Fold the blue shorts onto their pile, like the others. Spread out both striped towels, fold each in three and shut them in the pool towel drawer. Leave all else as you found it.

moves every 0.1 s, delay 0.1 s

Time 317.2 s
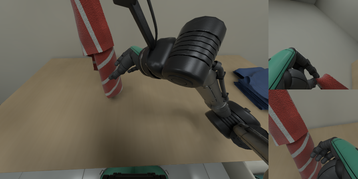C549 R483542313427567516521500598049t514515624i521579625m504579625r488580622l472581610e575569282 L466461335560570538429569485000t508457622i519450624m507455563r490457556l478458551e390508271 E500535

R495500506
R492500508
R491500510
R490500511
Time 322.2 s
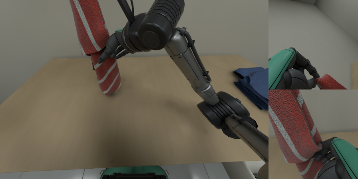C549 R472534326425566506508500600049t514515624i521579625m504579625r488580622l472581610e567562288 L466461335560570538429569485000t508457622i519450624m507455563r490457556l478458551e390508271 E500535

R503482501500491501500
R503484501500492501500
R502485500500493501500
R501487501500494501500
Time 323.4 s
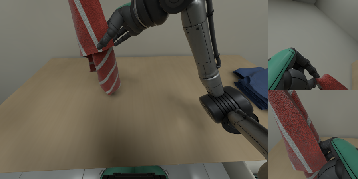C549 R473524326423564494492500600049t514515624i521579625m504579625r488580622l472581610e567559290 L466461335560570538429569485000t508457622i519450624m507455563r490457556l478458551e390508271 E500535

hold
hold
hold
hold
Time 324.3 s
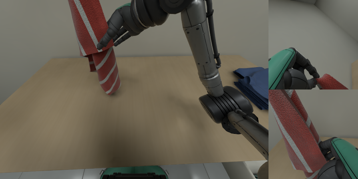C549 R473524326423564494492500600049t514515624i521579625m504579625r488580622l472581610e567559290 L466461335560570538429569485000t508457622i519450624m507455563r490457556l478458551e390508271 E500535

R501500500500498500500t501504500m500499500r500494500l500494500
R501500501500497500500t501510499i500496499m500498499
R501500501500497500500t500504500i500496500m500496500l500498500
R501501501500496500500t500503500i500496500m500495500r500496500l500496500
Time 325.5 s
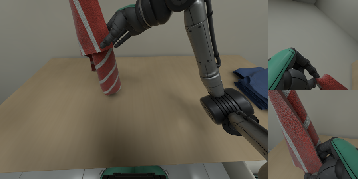C549 R475525327425564484479500598020t515530625i521564625m504565625r488563622l473566610e568560289 L466461335560570538429569485000t508457622i519450624m507455563r490457556l478458551e390508271 E500535

R501500500500499500500t500505500i500495500m500495500r500497500
Rt500505500i500495500m500495500r500495500l500494500
Rt500505500i500495500m500495500r500495500l500494500
R500499499t500505500i500494500m500495500r500494500l500494500
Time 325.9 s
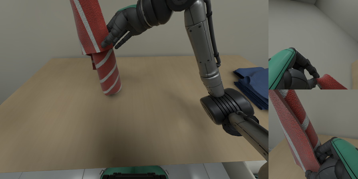C549 R475525327425564483478500598009t515535625i521559626m504559625r488558622l473561610e568560289 L466461335560570538429569485000t508457622i519450624m507455563r490457556l478458551e390508271 E500535

Rt500505500i500494500m500495500r500494500l500494499
Rt500506500i500494500m500495500r500494500l500494499
Rt500507500i500493499m500495500r500494500l500494500
Rt500508499i500493498m500494500
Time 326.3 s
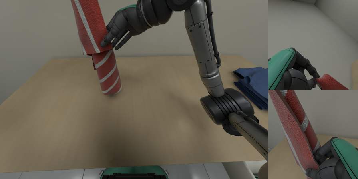C549 R475525327425564484479500598000t515538626i521554627m504553626r488550622l472552609e568560289 L466461335560570538429569485000t508457622i519450624m507455563r490457556l478458551e390508271 E500535

Rt500506498i499494498m500498499
Rt501516495i499490496m501495497
Rt501523492i498487495m501493496
Rt502527491i498486495m501492497
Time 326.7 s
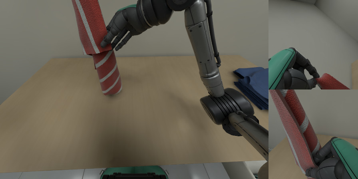C549 R475525327425564484478500598000t515537626i521551626m504551626r488547622l473549609e568560289 L466461335560570538429569485000t508457622i519450624m507455563r490457556l478458551e390508271 E500535

hold
hold
hold
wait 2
R503498498501499499500 L500499499500499500500
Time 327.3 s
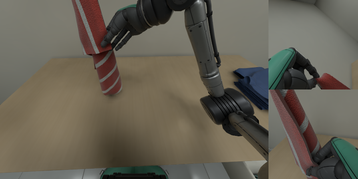C549 R475525327425564484478500598000t514539626i519552626m504551627r488547622l473549609e568560289 L466461335560570538429569485000t508457622i519450624m507455563r490457556l478458551e390508271 E500535

R507497497502499498500 L500499499500498500500
R511495496503499497500 L500499499500496500500
R513494496504499496500 L500500499500495501500
R515492496505499495500 L500499498500495501500
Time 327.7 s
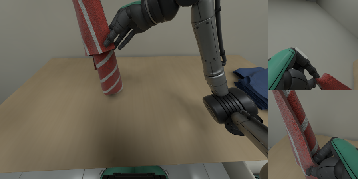C549 R478524326427567485477497597000t514539626i519553626m504551627r488547622l473549609e570559289 L466461335558571541429568482000t508457622i519450624m507455563r490457556l478458551e389508271 E500535

R517492496506500495500 L499499499499494500500
R518491496506500495500 L499499499499493500500
R518491497506499495500 L500499499500493500500
R518490497506499494500 L501499498500493501500
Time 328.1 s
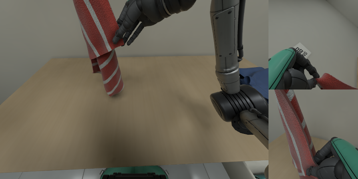C549 R486521324433573490476491597000t514539626i519553626m504551627r488547622l473549609e574556289 L466461335554571545431568475000t508457622i519450624m507455563r490457556l478458551e388507268 E500535

R518490498506500494500e513487500 L500500499500493501500
R518489499507500494500 L500500499500493500500
R518488501507501494500 L500500500499492500500e496496492
R519488502507501494500 L501500500499491501500
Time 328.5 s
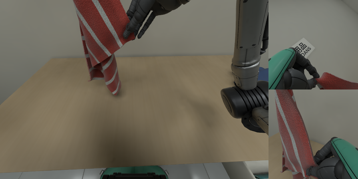C549 R494517324439580498475484595000t514539626i519553626m504551627r488547622l473549609e579551289 L466461335548572550433567468000t508457622i519450624m507455563r490457556l478458551e386506266 E500535

R521487503508501494500 L501500500499491501500
R522487504509501493500 L501501501499490500500
R522485505509502493500 L501501502500490500500
R521485505509503493500 L501501503500490501500
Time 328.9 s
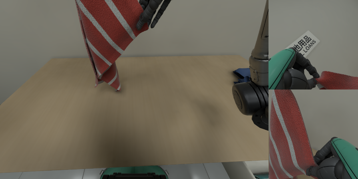C549 R503512326447585509475475593000t514539626i519553626m504551627r488547622l473549609e584547288 L466462336540573555438566458000t508457622i519450624m507455563r490457556l478458551e385504264 E500535

R520484505509503493500 L501501503499489501500
R519484506509503493500 L501502502499489500500
R519484506509503493500 L501502502499490500500
R517484506509504493500 L501502503499491501500e501492495
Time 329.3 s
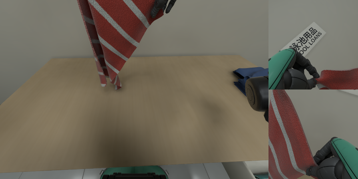C549 R512505329457588522476465591000t514539626i519553626m504551627r488547622l473549609e588541287 L466463338531574560445566448000t508457622i519450624m507455563r490457556l478458551e386502262 E500535

R514483507508505493500 L501502504500491501500
R512482507507505493500 L501502504500491501500
R511481507507505492500 L501503504499491500500
R511479508508506492500 L501504504499492500500
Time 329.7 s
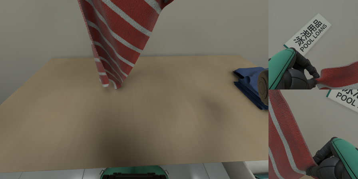C549 R518498332468588534477458588000t514539626i519553626m504551627r488547622l473549609e590535287 L466464340522574563452564441000t508457622i519449624m507455563r490457556l478458551e387498261 E500535

R510477509509506491500 L501504504499492501500
R509476510509507491500 L501504505499491501500
R509475511508507491500 L501504506500491501500
R509475511508506491500 L502504506500492500500
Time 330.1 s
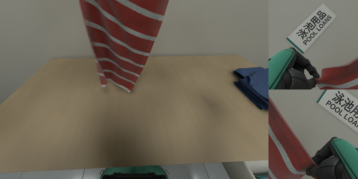C549 R523488337484587547480450584000t514539626i519553626m504551627r488547622l473549609e589526287 L466466342514575564459563434000t508456622i519449624m507455563r490457556l478458551e388496262 E500535

R508475511508506491500 L502505506499492500500
R507477511508506492500 L501505505499492501500
R506478510508506492500 L501504505500493501500
R505480509507505493500 L501503505500494500500
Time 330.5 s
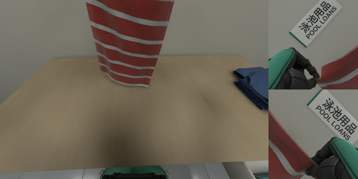C549 R527478342499582557480444580000t514539626i519553626m504552627r488547622l473549609e587518287 L466468344506576565466563430000t508456622i519449624m507455563r490457556l478458551e391494264 E500535

R504483508506504494500 L501503504499495500500
R503486507505503495500 L501503503499496500500
R502489504504503497500 L501502503500497500500
R501494502
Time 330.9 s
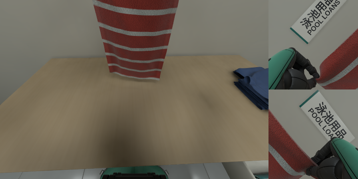C549 R529471346510577563480440577000t514539626i519553626m504552627r488547622l473549609e585512287 L466470346501577564471562427000t508456622i519449624m507455563r490457556l478458551e393493265 E500535

R500498500501500499500 L500500500
R500499500
hold
hold
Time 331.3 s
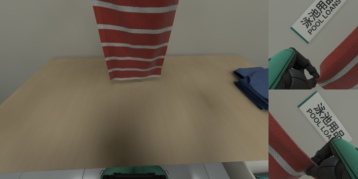C549 R530470346511576564480439576000t514539626i519553626m504552627r488547622l473549609e585512287 L466470347501576565472562427000t508456622i519449624m507455563r490457556l478458551e393493265 E500535

hold
hold
hold
hold
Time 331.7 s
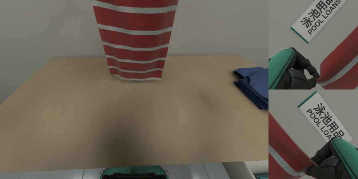C549 R529470346511576564479439576000t514539626i519553626m504552627r488547622l473549609e585512287 L466470347501576565472562427000t508456622i519449624m507455563r490457556l478458551e393493265 E500535

hold
hold
hold
hold
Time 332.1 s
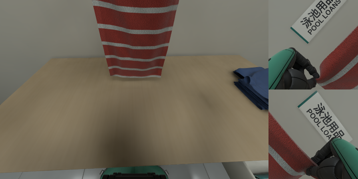C549 R529470346511576564479439576000t514539626i519553626m504552627r488547622l473549609e585512287 L466470347501576565472562427000t508456622i519449624m507455563r490457556l478458551e393493265 E500535

hold
hold
hold
hold
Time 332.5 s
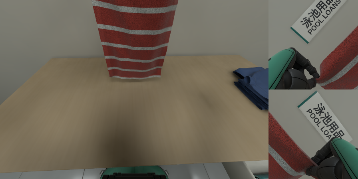C549 R529470346511576564479439576000t514539626i519553626m504552627r488547622l473549609e585512287 L466470347501576565472562427000t508456622i519449624m507455563r490457556l478458551e393493265 E500535

hold
hold
hold
hold
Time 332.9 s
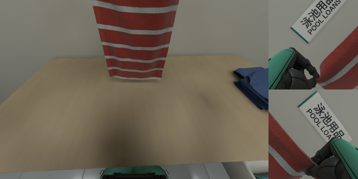C549 R529470346511576564480439576000t514539626i519553626m504552627r488547622l473549609e585512287 L466470347501576565472562427000t508456622i519449624m507455563r490457556l478458551e393493265 E500535

hold
hold
hold
hold
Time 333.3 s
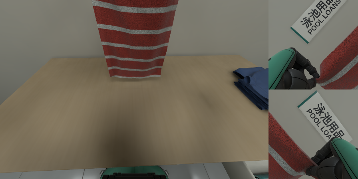C549 R529470346511576564480439576000t514539626i519553626m504552627r488547622l473549609e585512287 L466470347501576565472562427000t508456622i519449624m507455563r490457556l478458551e393493265 E500535

hold
hold
hold
hold
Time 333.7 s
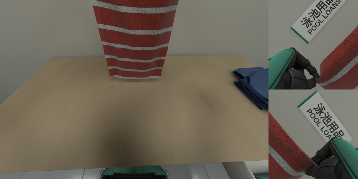C549 R529470346511576564479439576000t514539626i519553626m504552627r488547622l473549609e585512287 L466470347501576565472562427000t508456622i519449624m507455563r490457556l478458551e393493265 E500535

hold
hold
hold
hold
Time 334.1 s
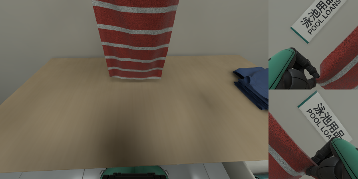C549 R529470346511576564479439576000t514539626i519553626m504552627r488547622l473549609e585512287 L466470347501576565472562427000t508456622i519449624m507455563r490457556l478458551e393493265 E500535

hold
hold
hold
hold
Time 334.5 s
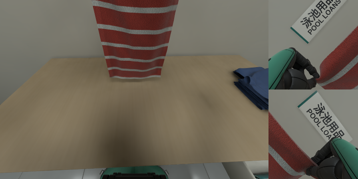C549 R529470346511576564479439576000t514539626i519553626m504552627r488547622l473549609e585512287 L466470347501576565472562427000t508456622i519449624m507455563r490457556l478458551e393493265 E500535

hold
hold
hold
hold
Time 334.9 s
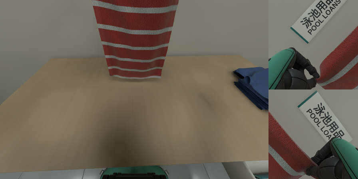C549 R529470346511576564479439576000t514539626i519553626m504552627r488547622l473549609e585512287 L466470347501576565472562427000t508456622i519449624m507455563r490457556l478458551e393493265 E500535

hold
hold
hold
hold
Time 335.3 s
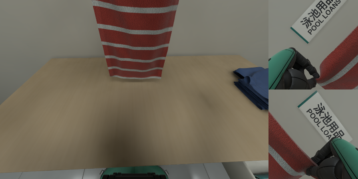C549 R529470346511576564479439576000t514539626i519553626m504552627r488547622l473549609e585512287 L466470347501576565472562427000t508456622i519449624m507455563r490457556l478458551e393493265 E500535

hold
hold
hold
hold
R500500506 L500500506
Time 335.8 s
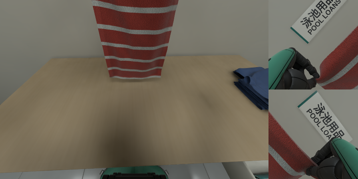C549 R529470346511576564479439576000t514539626i519553626m504552627r488547622l473549609e585512287 L466470347501576565472562427000t508456622i519449624m507455563r490457556l478458551e393493265 E500535

R500500513 L500501513
R500500519 L500502519
R500500522501500500500 L500502522
R500500524 L500501524501500500500e507499507
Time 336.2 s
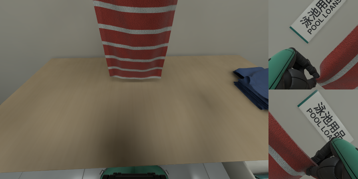C549 R530470351511576564479439577000t514539626i519553626m504552627r488547622l473549609e583512288 L466470351501576564472562427000t508456622i519449624m507455563r490457556l478458551e395493267 E500535

R500500525502500500500 L500502526e508499507
R500500526e495498502 L500501526502499500500
R500501527 L500502527
R500499527502500501500 L500501527502500500500
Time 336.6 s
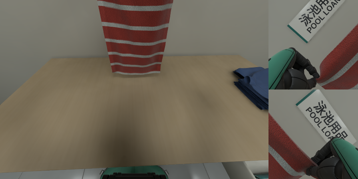C549 R530470362511575565479438576000t514539626i519553626m504552627r488547622l473549609e581512289 L466471362500576565472563427000t508456622i519449624m507455563r490457556l478458551e398493271 E500535

R500500526 L500503526
R500500523 L500502523
R500500520501500500500 L500501521501500500500
R500499519502500500500 L500501519502500500500
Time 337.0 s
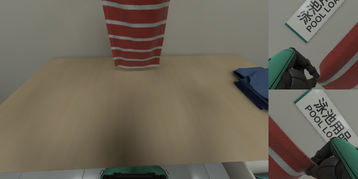C549 R530470374511575566480437575000t514540626i519553626m504552627r488547622l473549609e577511291 L467472374500575566472563428000t508456622i519449624m507455563r490457556l478458551e404494276 E500535

R500500518 L500501518
R500500518502500500500 L500501518
R500500518 L499501518502500500500e509499506
R500500518502500500500 L500501518e509499505
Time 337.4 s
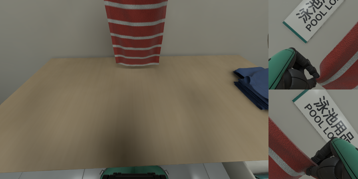C549 R530470381511574567480436574000t514540626i519553626m504552627r488547622l473549609e574511291 L467473382500574567472564429000t508456622i519449624m507455563r490457556l478458551e407495279 E500535

R500500517 L499501517
R500501517 L501501517502500500500
R500501517502500500500 L500501517
R500501516 L500501516
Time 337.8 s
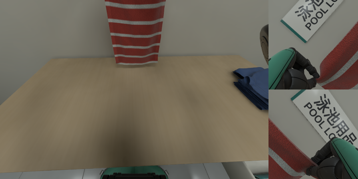C549 R530471390511573568480435573000t514540626i519553626m504552627r488547622l473549609e569510293 L467474391501572569471566431000t508456622i519449624m507455563r490457556l478458551e413495282 E500535

R500501514 L500501515501499499500
R500501513501500500500 L500501513502499500500
R500501511502500500500 L500500511502500500500
R500501509 L500501509
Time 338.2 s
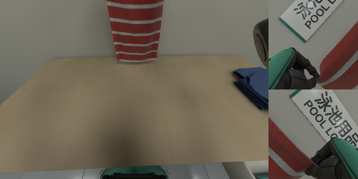C549 R530472396511572569480434572000t514540626i519553626m504552627r488547622l473549609e566509293 L467474396500572570472567431000t508456622i519449624m507455563r490457556l478458551e416496284 E500535

R500501508 L500502507
R500501505 L500502505
R500502502 L500502503501500500500
R500503500 L500503500
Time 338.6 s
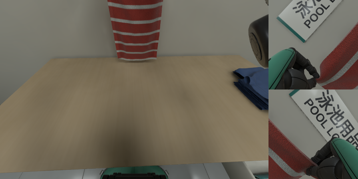C549 R530473400511571570480433571000t514540626i519553626m504552627r488547622l473549609e564509293 L467475400501571570472568432000t508456622i519449624m507455563r490457556l478458551e419497286 E500535

R500504498 L500504497
R500505495 L499505495
R500507493 L500506493
R500507492 L500507492
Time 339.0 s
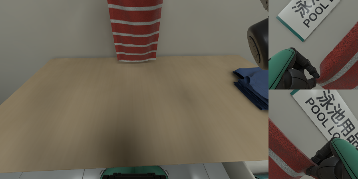C549 R530475399511571570480433571000t514540626i519553626m504552627r488547622l473549609e566511293 L467477399501570571472568433000t508456622i519449624m507455563r490457556l478458551e417498285 E500535

R501507491 L500506492
R500506491 L500506491e490499495
R500505490e511505498 L500505490
R500505489 L500505489499500500500
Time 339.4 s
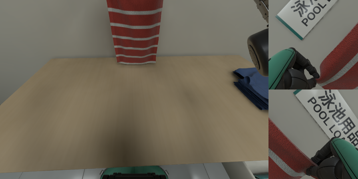C549 R530478396511570570480433571000t514540626i519553626m504552627r488547622l473549609e570515293 L467480396501570571472568433000t508456622i519449624m507455563r490457556l478458551e412499284 E500535

R500505488 L500505488
R500505488499500500500 L500505488499500500500
R500504487 L500504487
R500505487499500500500 L500504486499500500500
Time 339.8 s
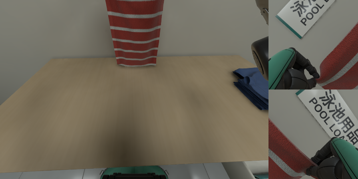C549 R530480391511571570480433571000t514540626i519553626m504552627r488547622l473549609e574517293 L467483391501571570472568432000t508456622i519449624m507455563r490457556l478458551e408499282 E500535

R500505486499500500500 L500505486
R500505486 L500505486499500500500
R500505485498500500500 L501505485498500500500
R501505484 L500505485
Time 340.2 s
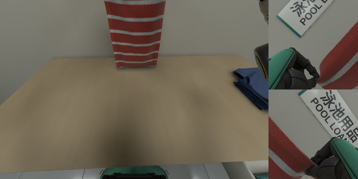C549 R530483385511571569480433572000t514540626i519553626m504552627r488547622l473549609e579521292 L467485385501572569472567431000t508456622i519449624m507455563r490457556l478458551e403500279 E500535

R500505483 L500505484
R500506483498500500500 L499506483499500500500
R500506483 L500506483498500500500e491499492
R500506483 L500507483498500500500
